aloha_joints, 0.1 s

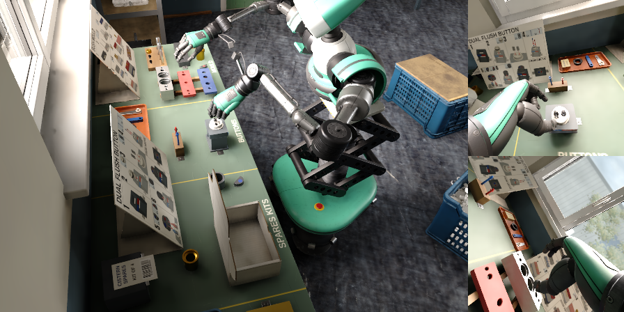R joints 85 85 -67 121 46 -29 22, 618 -293 169, 60 -9 -79, 70 52 48, 61, tips 15 9 124, 24 85 126, 6 84 125, -10 40 66, -21 39 59. L joints 104 54 -74 124 60 -81 96, 552 96 168, 9 -37 -92, -95 -32 3, 28, tips 15 -18 125, 15 -78 127, 6 -43 74, -10 -40 66, -21 -39 59. Torso joints 114. Base. Camera 776 1194 1047, -18 -69 -70, -97 24 0
[1.816, 0.937, -1.300, 2.156, 1.041, -1.413, 1.675, 0.29, 0.015, -0.018, 0.125, 0.015, -0.078, 0.127, 0.006, -0.043, 0.074, -0.010, -0.040, 0.066, -0.021, -0.039, 0.059, 1.476, 1.489, -1.162, 2.118, 0.803, -0.510, 0.387, 0.63, 0.015, 0.009, 0.124, 0.024, 0.085, 0.126, 0.006, 0.084, 0.125, -0.010, 0.040, 0.066, -0.021, 0.039, 0.059, 0.114, 0.000, 0.000, 0.000]

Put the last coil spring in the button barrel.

[1.815, 0.937, -1.300, 2.157, 1.041, -1.413, 1.675, 0.68, 0.015, 0.009, 0.124, 0.015, -0.104, 0.124, 0.006, -0.044, 0.074, -0.010, -0.041, 0.066, -0.021, -0.039, 0.059, 1.476, 1.489, -1.162, 2.118, 0.804, -0.510, 0.387, 0.63, 0.015, 0.009, 0.124, 0.023, 0.085, 0.125, 0.006, 0.085, 0.125, -0.010, 0.040, 0.066, -0.021, 0.039, 0.059, 0.114, 0.000, 0.000, 0.000]
